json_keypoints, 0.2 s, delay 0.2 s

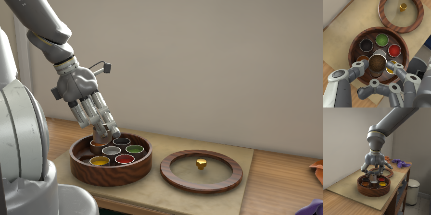R 607 46 134, 15 -38 -91, -90 -43 3, 45, tips 0 -35 176, 30 126 155, 0 34 179, -30 -25 119. Base. Camera -248 -234 498, 94 12 -33, 14 -99 3
{"arm": {"points": [589.3, 91.5, 243.4, 636.9, 59.9, 132.9, 578.0, 31.7, 134.9], "thumb": [0.0, -34.6, 176.4], "index": [30.3, 126.3, 155.3], "middle": [0.0, 34.0, 178.8], "ring": [-30.3, -25.3, 119.2]}, "base": [0.0, 0.0, 0.000]}

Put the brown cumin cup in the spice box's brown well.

{"arm": {"points": [573.7, 130.2, 229.2, 610.7, 91.9, 118.8, 563.5, 73.9, 120.8], "thumb": [0.0, -27.6, 174.9], "index": [30.3, 126.0, 155.7], "middle": [0.0, 23.1, 176.1]}, "base": [-0.1, 0.0, 0.000]}
